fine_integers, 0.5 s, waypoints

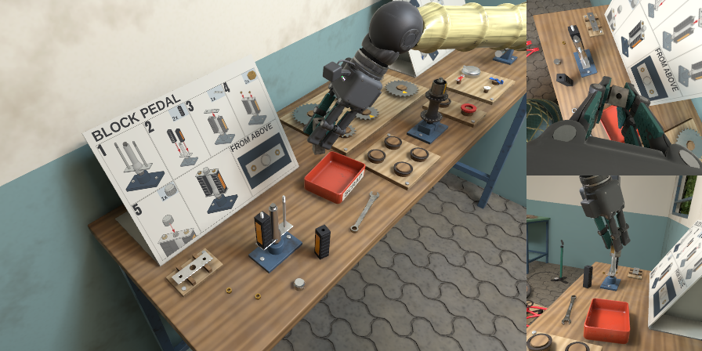R 683 -340 199, 46 28 -84, 52 -86 -1, 22. Camera 525 293 667, 31 -68 -66, -93 -37 -6
68315,-33984,19903,-27688,-7672,-8053,2247

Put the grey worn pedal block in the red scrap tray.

66244,-41684,12842,-30224,418,-8714,1287
